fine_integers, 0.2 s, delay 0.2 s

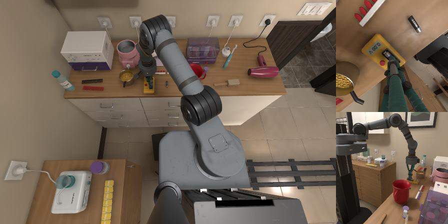R 578 273 61, 1 1 -100, 0 -100 -1, 2. Base. Camera -1 167 903, 40 -1 -92, -2 -100 0
57801,27279,6116,-31284,54,-119,204,0,0,0

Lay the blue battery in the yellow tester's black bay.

57863,27422,5255,-31274,42,-156,21,1,-7,2
